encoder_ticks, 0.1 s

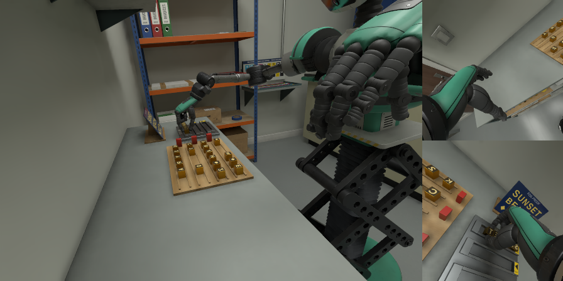R joints 63 62 -56 100 54 -62 34, 587 -293 40, 2 -1 -100, 100 5 2, 9, tips 16 30 125, 15 63 126, 6 45 62, -10 43 56, -22 41 51. L joints 79 102 -46 129 91 -75 31, 402 360 234, 0 0 -100, -100 0 0, 96, tips 15 12 123, 21 -106 124, 4 -106 125, -12 -107 122, -28 -104 102. Torso joints 235. Camera 623 563 317, -15 -91 -37, -98 19 -8
2762,2751,1407,3188,2663,1338,2439,9,16,30,125,15,63,126,6,45,62,-10,43,56,-22,41,51,2944,3211,1526,3512,3085,1195,2397,96,15,12,123,21,-106,124,4,-106,125,-12,-107,122,-28,-104,102,235

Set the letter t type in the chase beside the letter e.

2763,2753,1409,3191,2665,1335,2439,12,16,27,125,15,65,126,6,45,62,-10,43,56,-21,41,51,2944,3211,1526,3512,3085,1194,2397,96,15,12,123,21,-106,124,4,-106,125,-12,-107,122,-28,-104,102,235
